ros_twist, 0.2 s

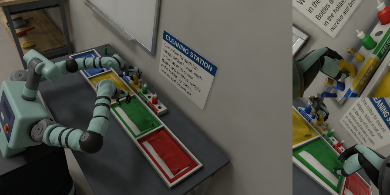R 568 -253 157, 7 0 -100, 100 -1 7, 27, tips 13 19 104, 18 59 105, 3 59 105. L 809 -29 78, 24 -4 -97, -93 28 -24, 30, tips 13 -16 104, 17 -59 105, 3 -59 105. Base. Camera 79 -1031 1066, 47 56 -68, 81 -59 7

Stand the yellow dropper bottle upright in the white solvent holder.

right_twist: {linear: {x: 0.000, y: 0.000, z: 0.000}, angular: {x: 0.00, y: 0.00, z: 0.00}}
right_gripper: {position: 0.027}
right_thumb: {thumb_x: 0.000, thumb_y: 0.000, thumb_z: 0.000}
right_index: {index_x: 0.000, index_y: 0.000, index_z: 0.000}
right_middle: {middle_x: 0.000, middle_y: 0.000, middle_z: 0.000}
left_twist: {linear: {x: -0.001, y: 0.001, z: -0.041}, angular: {x: 0.00, y: 0.00, z: 0.00}}
left_gripper: {position: 0.015}
left_thumb: {thumb_x: 0.000, thumb_y: 0.000, thumb_z: 0.000}
left_index: {index_x: 0.000, index_y: 0.000, index_z: 0.000}
left_middle: {middle_x: 0.000, middle_y: 0.000, middle_z: 0.000}
cmd_vel: {linear: {x: 0.000, y: 0.000}, angular: {z: 0.00}}
